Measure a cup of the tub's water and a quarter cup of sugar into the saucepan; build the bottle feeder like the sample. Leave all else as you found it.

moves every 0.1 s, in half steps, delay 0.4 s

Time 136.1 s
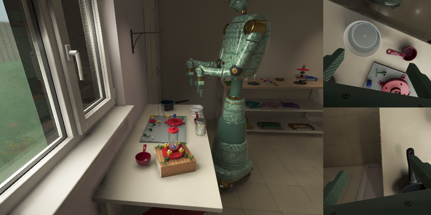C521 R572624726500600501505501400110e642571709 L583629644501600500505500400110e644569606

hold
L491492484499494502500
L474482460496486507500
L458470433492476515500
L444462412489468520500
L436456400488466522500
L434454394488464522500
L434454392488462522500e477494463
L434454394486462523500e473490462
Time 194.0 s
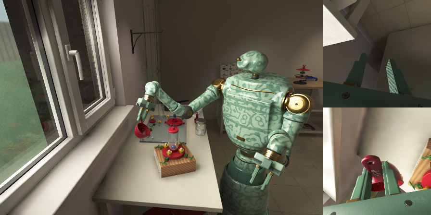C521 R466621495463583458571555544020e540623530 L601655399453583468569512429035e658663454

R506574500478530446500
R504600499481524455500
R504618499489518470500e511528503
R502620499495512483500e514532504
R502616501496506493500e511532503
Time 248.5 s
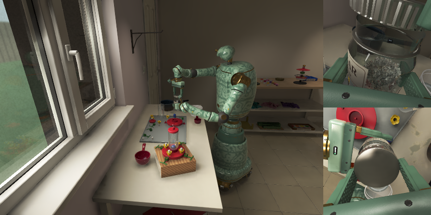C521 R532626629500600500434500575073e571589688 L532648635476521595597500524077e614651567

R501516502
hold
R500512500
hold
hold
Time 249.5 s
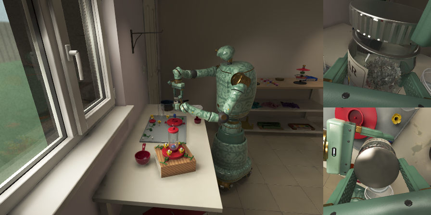C521 R533629629501600500434500575073e571591688 L532648635476522595597501524077e614652568

R502512499
R502514499
R501512502
R502508501
hold
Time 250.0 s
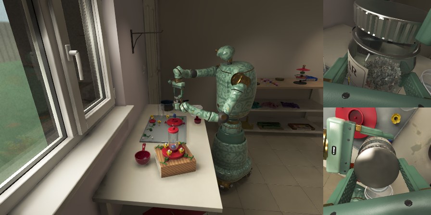C521 R533628629500600500434500575073e571590689 L532647635476521595597500524077e614651567

hold
hold
R502504499502508499500
R502506499502546499500
R503508497502588499500
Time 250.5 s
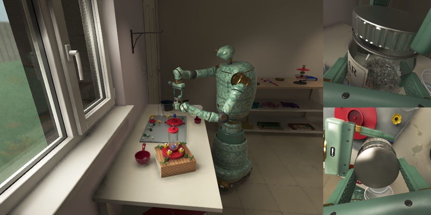C521 R533630629500600499434500575073e571592689 L532648635476521595597499524077e614652567

R503508497501608498500
R503508497501612498500
R501508498499614498500
R501508496499614498500
R499506496498614499500
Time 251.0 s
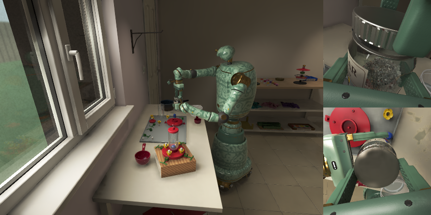C521 R533630629499600500472500596073e571591689 L532648635477521595597499524077e614652567

R499506496498614499500
R499506496498614499500
R497506497496614501500
R497506497496614501500
R496506499496614501500e500480506
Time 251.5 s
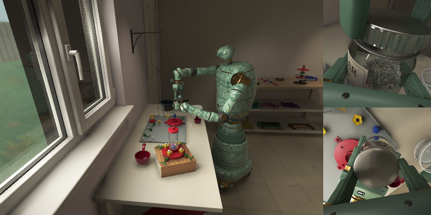C521 R533631628499600502560499580073e571585689 L532648635477522595597499524077e614651567

R496506499497614503500
R494506502499614502500 L502492501
R494506502499614502500
R495506504499616504500
R497504505501614504500
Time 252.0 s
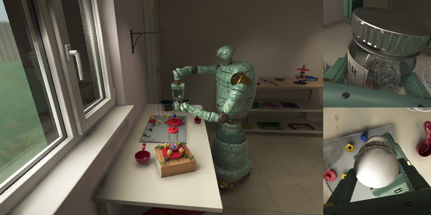C521 R532631628501600501598499478073e572580687 L532648635476522595597500524077e614651567

R497504505501614504500
R497506505501614504500e498494509
R497506505501610504500
R499506504501594502500e498496509
R499504504501574504500e495508510
